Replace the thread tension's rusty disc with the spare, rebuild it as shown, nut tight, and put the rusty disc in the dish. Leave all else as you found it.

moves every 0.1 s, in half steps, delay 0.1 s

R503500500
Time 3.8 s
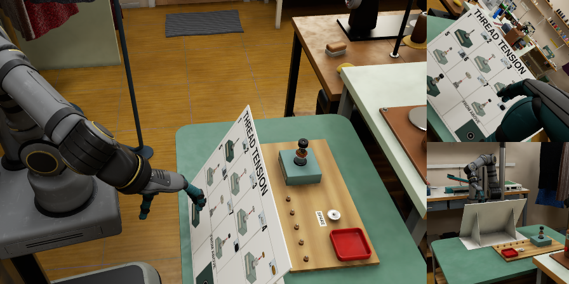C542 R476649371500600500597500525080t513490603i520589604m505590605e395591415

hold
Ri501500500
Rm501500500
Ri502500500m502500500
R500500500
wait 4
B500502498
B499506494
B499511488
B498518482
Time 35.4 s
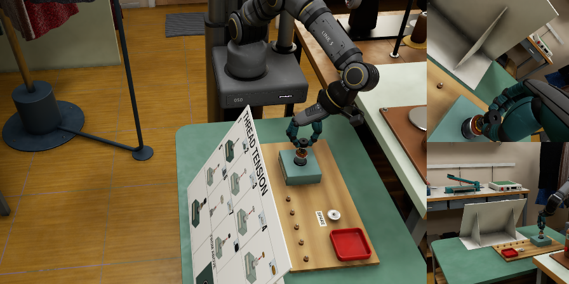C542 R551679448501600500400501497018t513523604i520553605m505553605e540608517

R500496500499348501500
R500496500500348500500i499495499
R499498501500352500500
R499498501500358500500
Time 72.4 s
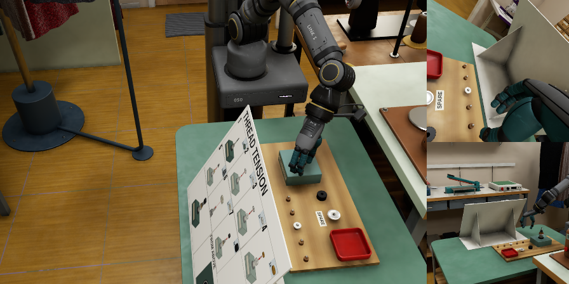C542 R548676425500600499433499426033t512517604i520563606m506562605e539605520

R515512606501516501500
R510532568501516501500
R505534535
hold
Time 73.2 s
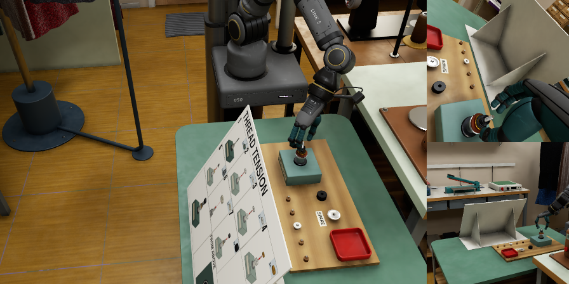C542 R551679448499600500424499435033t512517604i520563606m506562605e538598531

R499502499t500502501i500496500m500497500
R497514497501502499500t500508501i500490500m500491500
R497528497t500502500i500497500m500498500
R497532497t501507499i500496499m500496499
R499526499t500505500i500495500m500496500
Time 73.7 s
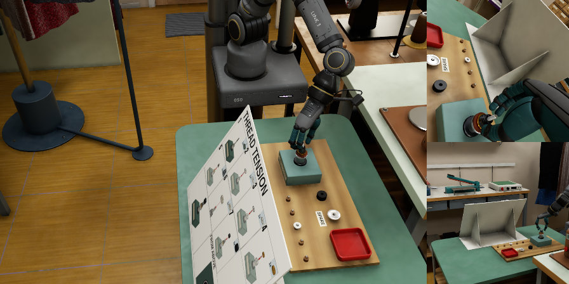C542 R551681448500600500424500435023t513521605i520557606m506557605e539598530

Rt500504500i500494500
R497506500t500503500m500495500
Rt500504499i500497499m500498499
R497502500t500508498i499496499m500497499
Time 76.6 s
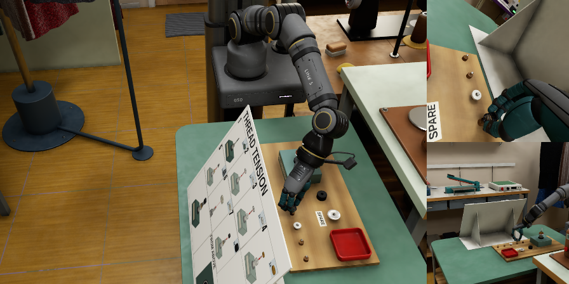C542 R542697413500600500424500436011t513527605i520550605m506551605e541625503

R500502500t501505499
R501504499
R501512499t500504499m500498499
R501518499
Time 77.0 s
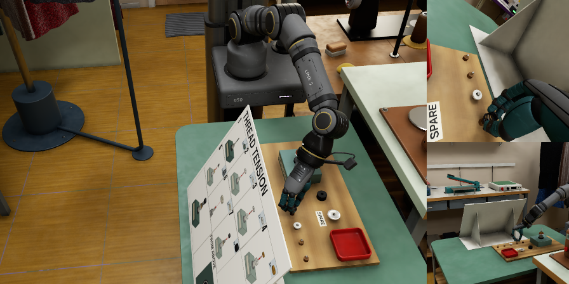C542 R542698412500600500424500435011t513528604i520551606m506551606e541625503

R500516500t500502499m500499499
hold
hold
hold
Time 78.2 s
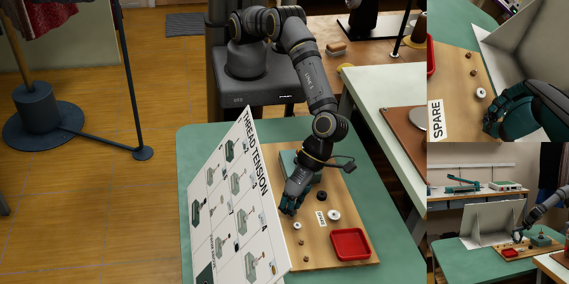C542 R542700412500600500424500435013t512526604i520551606m506552605e542626503

R500486500t500494500i500507500m500506500
R499476501t500489500i500512500m500510500
R499464501t500487500i500514500m500513500
R500450506
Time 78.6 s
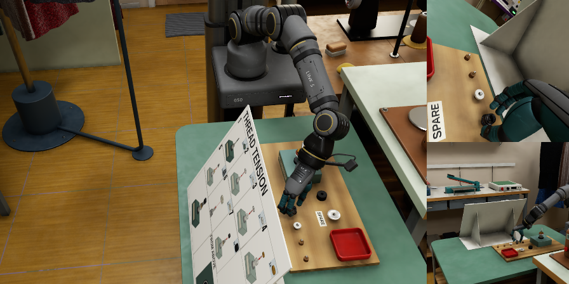C542 R542698412500600500424500435030t512518605i520561606m506561605e542626503

R503434517
R510422542
R516412568
R522416593
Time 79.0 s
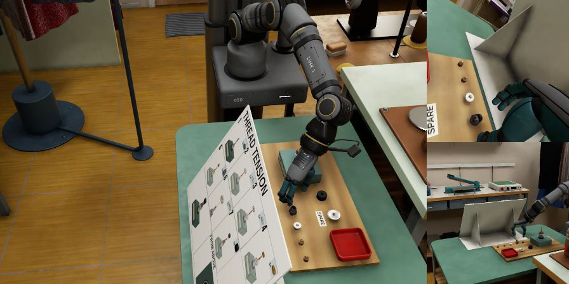C542 R543688416500600499424499435045t512510604i520568606m506568605e541620507

R527426611
R531442624
R533460628
R528492618
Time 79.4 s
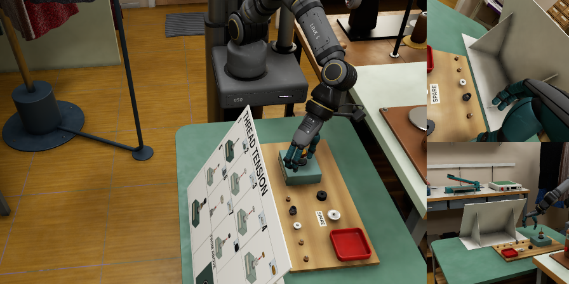C542 R548677432500600499424499435046t512510604i520568606m506568605e541605520

R522522598503502500500
R513546565
R508556535e501500499
R503544514
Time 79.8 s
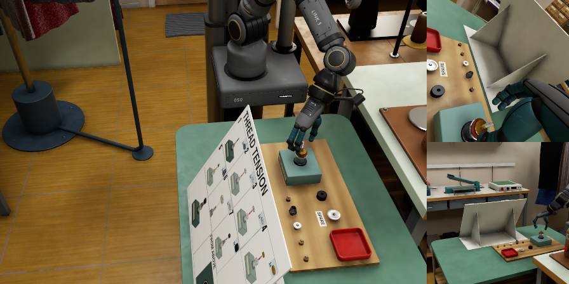C542 R551680447500600499423499436046t512510604i520568606m506568605e540599530

hold
hold
hold
hold
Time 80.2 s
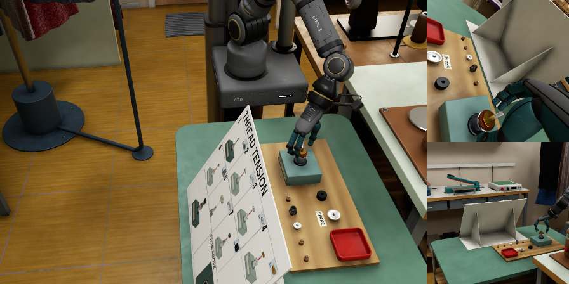C542 R552684448500600500423500436046t512510604i520568606m506568605e540599529

hold
R496510499t500506500i500495500m500495500
R494518497t500512500i500489500m500489500
R494522497t500504500i500498500m500499500
R497516497t501508499i500497499m499497499
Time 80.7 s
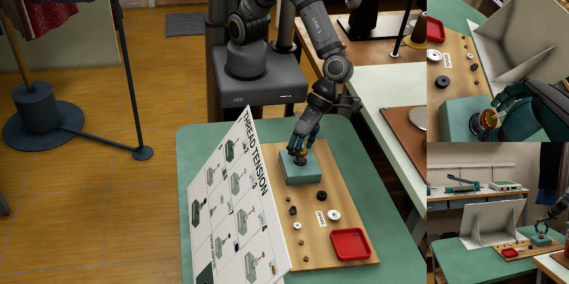C542 R551686448500600500423500436032t512517605i520562606m506562605e540599529

R499510499t500502500i500496500m500497500
Rt500503500
Rt500498500i500496500m500496501
Rt500502500i500499500m500501500
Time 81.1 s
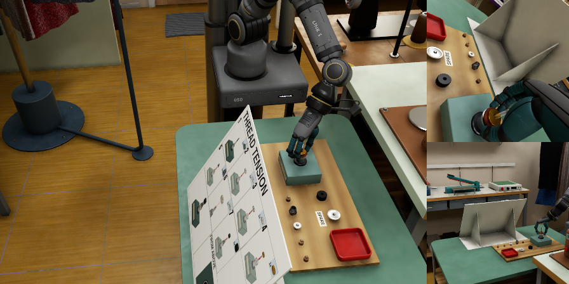C542 R551687448500600500423500436027t512519604i520558606m506559605e541600528

Rt501506499i499498499m500499499
Rt501511498i499496499m500498499
hold
R499498499t501510498i500493499m500496499
R499490499m500495499
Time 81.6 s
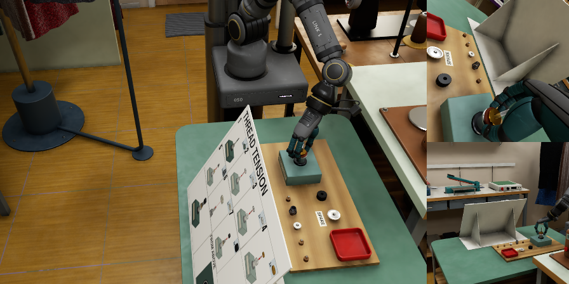C542 R551688448500600500423500436024t513521604i520558605m506559605e541600528

R499480499i499493498
R497466500t501510498
R497452500t501509498i499495499m500497499
R499440501501500499500t500507498i499497499m500498499
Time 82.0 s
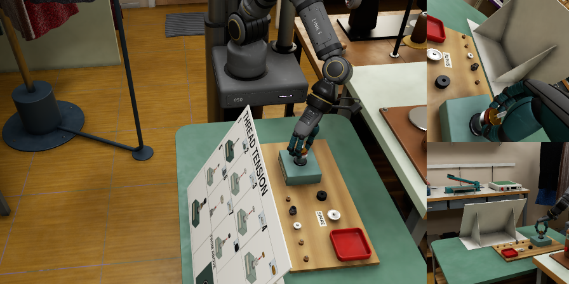C542 R551685448500600500423500436023t513521604i520557605m506557605e540599528

R497434497i499496499
R490446476
R479470450t501509498i499494499m500496499
R466502423t501510498
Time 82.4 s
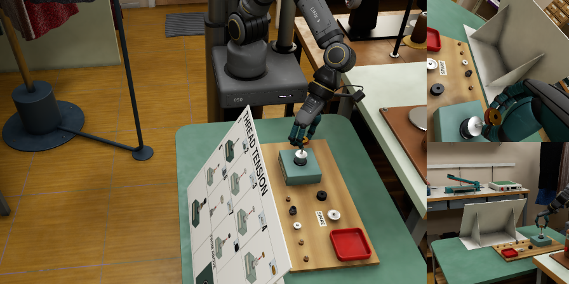C542 R551676447500600500423500436024t512521604i520557605m506558605e538598531

R460530406
R458554402
R460574406
R467590422497498500500
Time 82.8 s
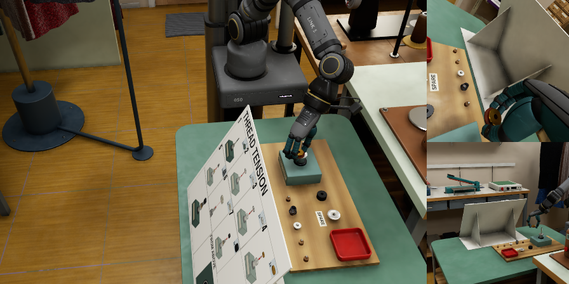C542 R546678434500600501423501436023t512521604i520557605m506558605e539603522

R473598441
R482590464
R491574480
R496548493
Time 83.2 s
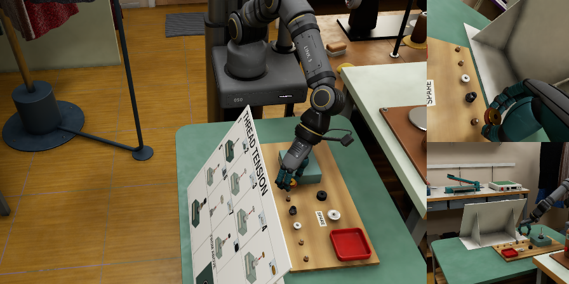C542 R541692424500600501424500436023t512521604i520557605m506558605e541613512

R499526499
hold
hold
hold
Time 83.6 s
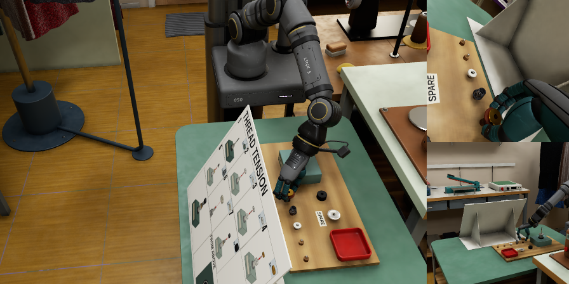C542 R541698423500600500424500435023t512521604i520557605m506558605e542615510

hold
R500502500
R501508499
R503516500
R500522500
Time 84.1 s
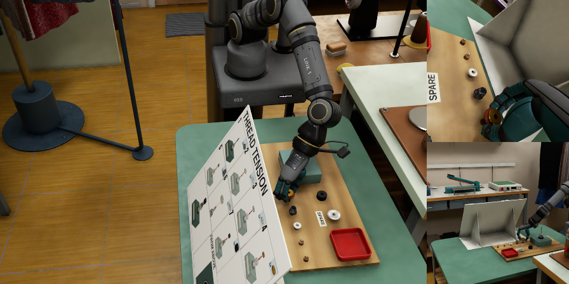C542 R541699423500600500424500435023t512521604i520557605m506558605e542616510

R500518500
hold
hold
hold
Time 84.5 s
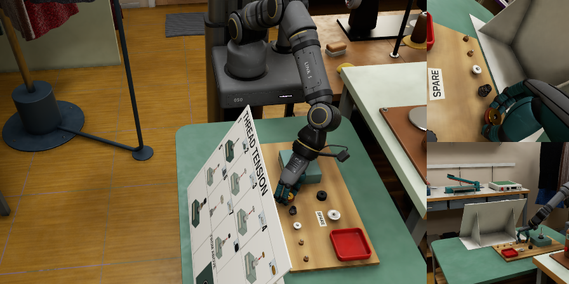C542 R541702423500600500424500435023t512521604i520557605m506558605e542617509

hold
Rt500505499i500497499m500498499
Rt500499500i500499500m500499500
R500500500501500501500i500501500m500501500
R500498500t500499500i500502500m500502500
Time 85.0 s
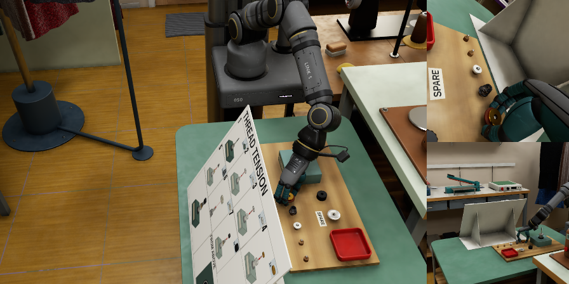C542 R541702423500600500424500435024t512521604i520557605m506558605e542617509

R500490500t500499500i500503500m500503500
R499480499t500497500i500503500m500503500
R499466499t500492500i500509500m500508500
R501456499500494500500t501491500i500509500m500508500
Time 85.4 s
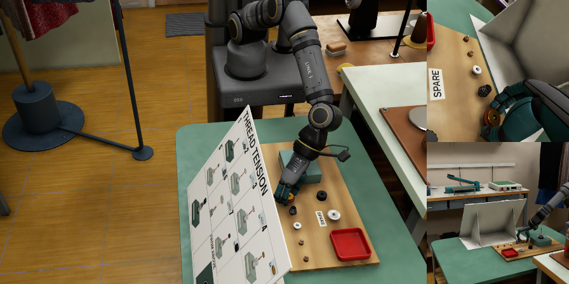C542 R541701423499600500424500435029t512519604i520560606m506561605e542617509

R510456493500462500500
R522464488501424499500
R539472476501394499500
R554480469500380497500t500499500
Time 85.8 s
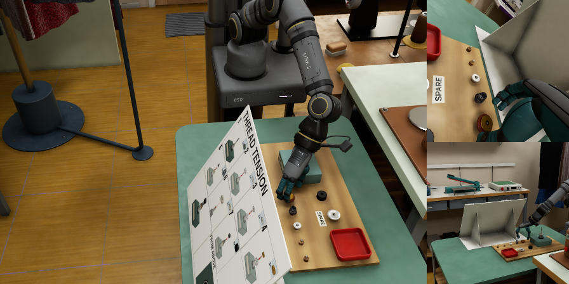C542 R543695422500600501435500424046t513510604i520569606m506569605e540613511

R570486462499374499500
R578492456499372499500
R581498453497372497500
R579502451498372496500
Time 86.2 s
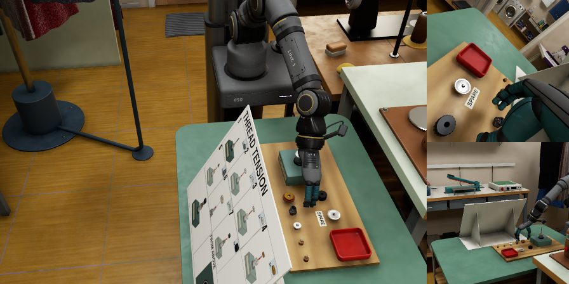C542 R553693417499600502495502400047t513510604i520569606m506569605e530612510

R567508456497372494500
R549516463497378494500
R525524474496410493500
R507530487498446493500
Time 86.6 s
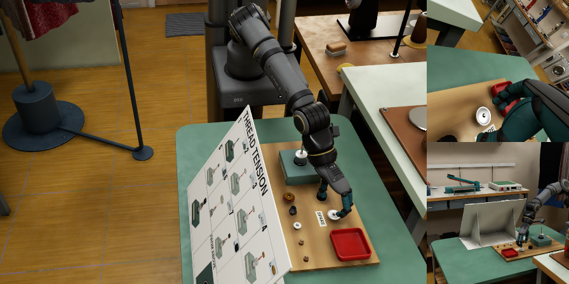C542 R565695411497600502559503420047t513510604i520569606m506569605e517628499

R500524494
R499514499500490497500
hold
hold
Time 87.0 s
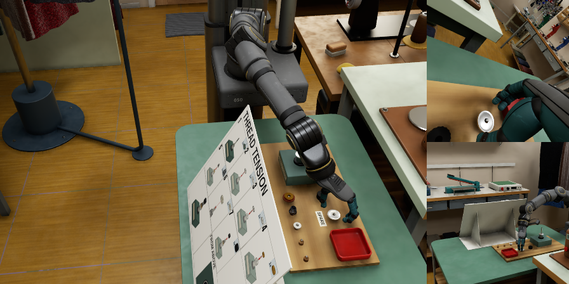C542 R566699409500600501577501436047t513510604i520569606m506569605e516638495

hold
hold
R499510501t500506500i500494500m500495500
R497518503t500511500i500489500m500489500
R497520503t500504500i500499500m500499500
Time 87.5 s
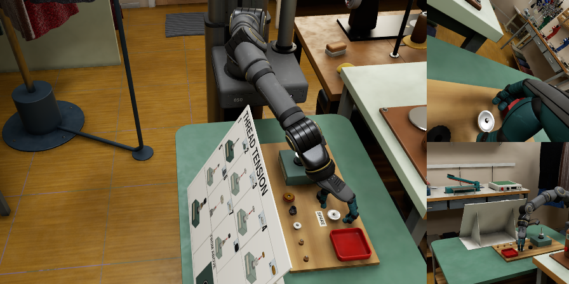C542 R566699409500600500577500436045t513510604i520568606m506568605e516639495

R499514501t500508499i499497499m500497499
R499508501t500502500i500496500m500497500
Rt500503500
Rt500502500i500496500m500496500
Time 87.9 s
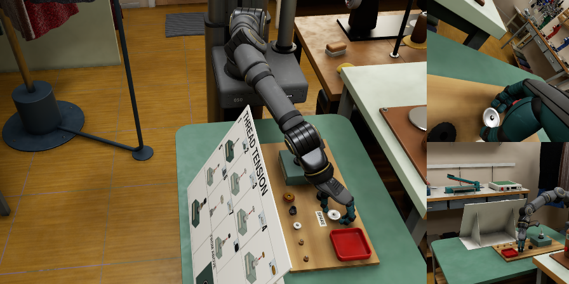C542 R566702409500600500577500436030t513519604i520562605m506562605e516640495

Rt500503500m500499500
Rt500507499i499497499m500498499
Rt501511498i499495499m500496499
hold
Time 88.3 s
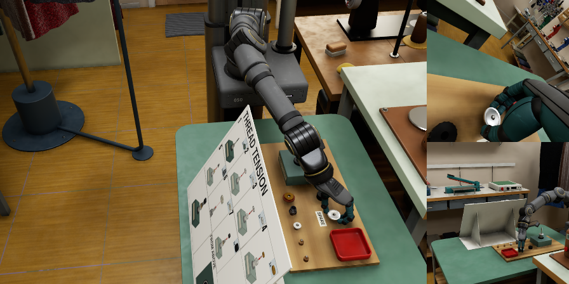C542 R566702409500600500577500436025t513521604i520558605m506559605e515640495

R500498500i500494499m499495499
R500490500
R500480500
R500466500t500508498i499496499m500497499
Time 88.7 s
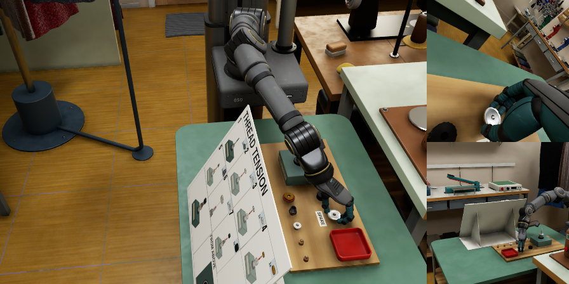C542 R566701409500600500577500436023t513522604i520558605m505558605e516640495

R499454501t500506499m501498500
R496442507500502500500t500504499i499498499m501499500e488472510
R492430517499504499500
R485422539t500503500i500498500
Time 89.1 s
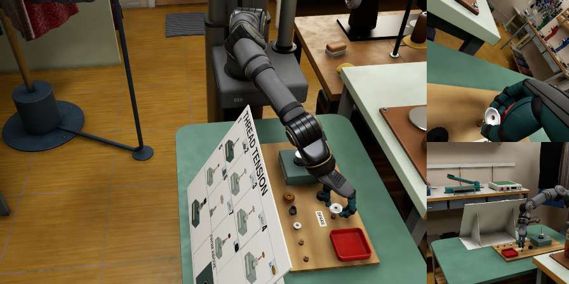C542 R566694410500600500577500436024t513521604i520558605m506558605e515637496

R475416561500506500500t500504499
R467420584t501507499i500496500m500497499
R460430600501506501500t501505499i500497499m500498499
R457444611t500504499i499498499
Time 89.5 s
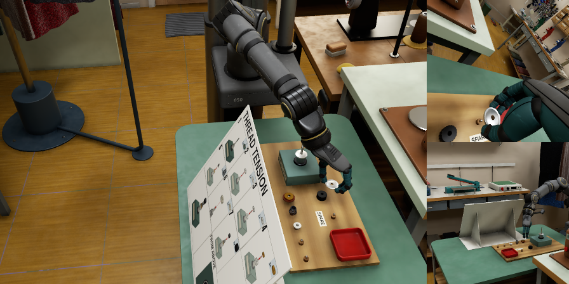C542 R562682419500600499575499434024t513521604i520558606m506558605e508624502

R455456617503506500500t500503499m500499499
R453470619503506500500t500502500i499499500m500499500
R455482614503506500500t501505499i500497500m500498500
R464498596503506500500t501510498i500495499m500496499
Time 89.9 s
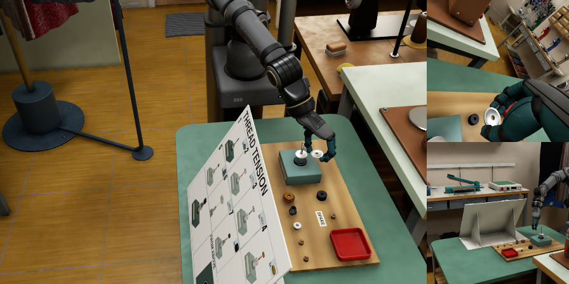C542 R556675437500600499573499431025t513521605i520558605m506559605e500609517

R472510573
R484512543t501508498
R491508521t500505499i499497499m500497499
Ri499498500m500498500
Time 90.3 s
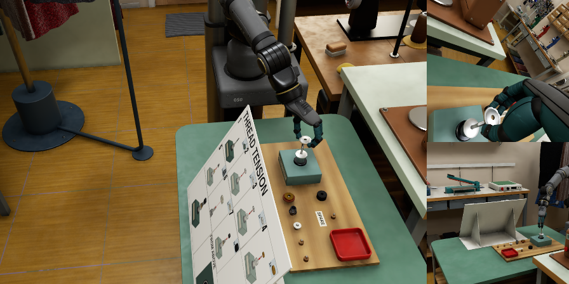C542 R552675447500600500571500430023t513522604i520557605m506558605e497602529

Rt500504500
hold
R500500500
Rt501503499i500498499m500499499
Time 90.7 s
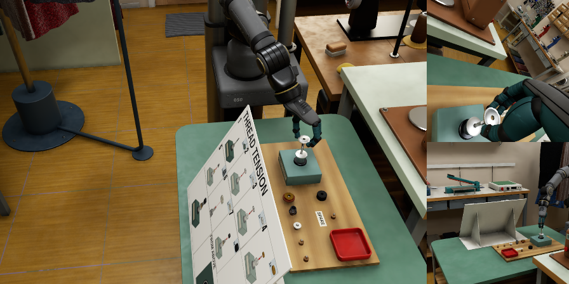C542 R551676448500600500571500430025t513521605i520558606m506558605e496602530

R499504499
R497508500t500502499
R497512500i500499500
R499516499t500506499i500497500m500498500
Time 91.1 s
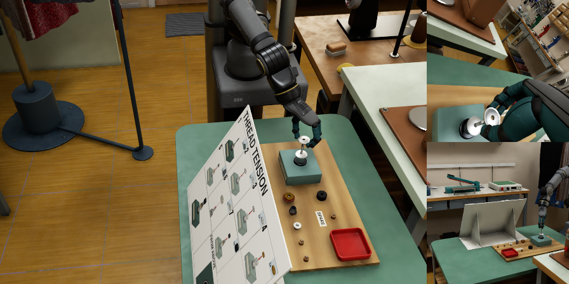C542 R551677448500600500571500430025t513520605i520558605m506558605e496602529

R500526500t501510498i499495499m499496499
R500536500t501512498m499495499
R499542499t501509498m500496499
R499544499t501506498i499497499m500497499
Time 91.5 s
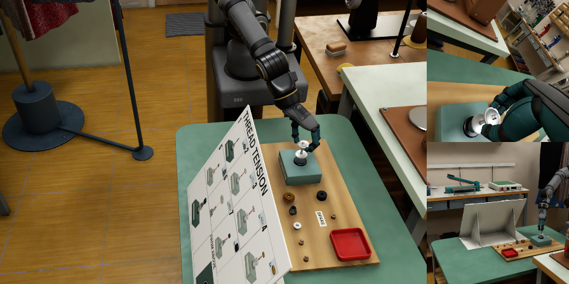C542 R551681448500600500571500430023t513522604i520558605m505558605e496603528

R500538500499502501500t500504499m500498499
R500528500i500498500
R500516500t500505499
R499508499500500500500t500508498i500496499m500497499
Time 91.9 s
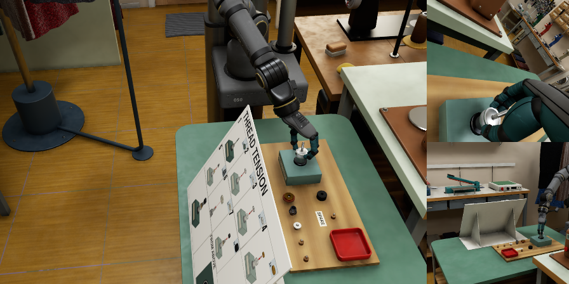C542 R551687448500600500571500429024t513521604i520558605m505558605e496604526

hold
Rt500504500i499497500m500498500
Rt501506499m500497499
Rt501507499i499496499m500496499
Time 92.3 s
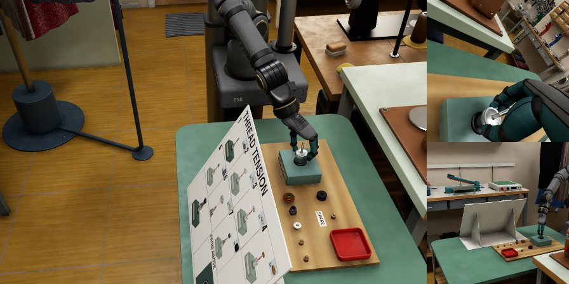C542 R551687448500600500571500429024t513521604i520558606m505558605e496605525

Rt501506499i500497499m500497499
Rt500505499m500498499
Rt500504500i500498500m500499500
Rt500503500i500499500
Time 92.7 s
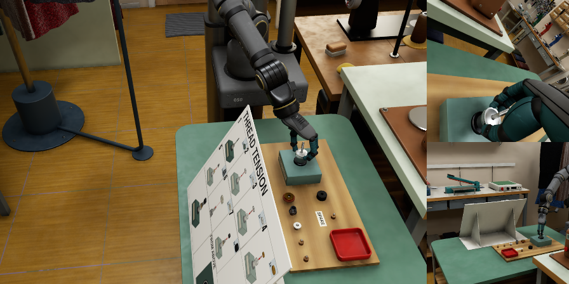C542 R551687448500600500571500429024t513521604i520558605m505558605e496605525

Rt500501500m500499500
Rt500500499i500501500m500500499
Rt500499500m500501500
R500496500t500498500i500502500m500502500
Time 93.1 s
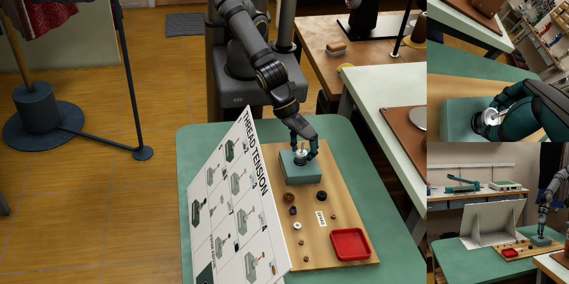C542 R551687448500600500571500429026t513520605i521558606m505559605e496605525

R500480500t500497500i500503500m500503500
R500460500t500494500i500506500m500506500
R499438499t500493500i500507500m500507500
R500428500e496488527
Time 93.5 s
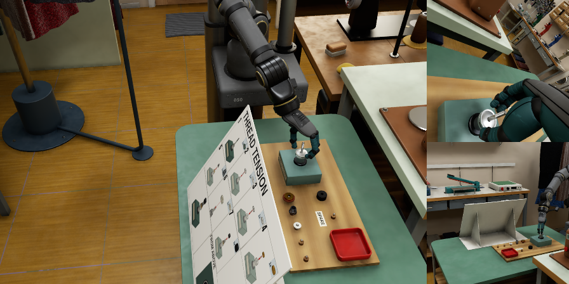C542 R551684448500600500571500429034t512516605i521563606m505563605e496604526

R499444501e496492521
Re496496513
R500486500
hold
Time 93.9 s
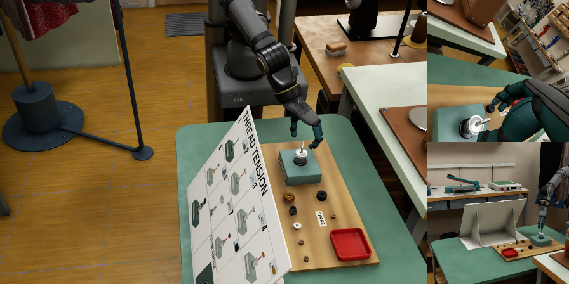C542 R551676448500600500571500429042t512512605i521567606m505567605e496602530

Ri499500500
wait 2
Rt500497500i499504500m500495498
Rt500490501i497512501m499482489
Rt500483500i495518500m499473474
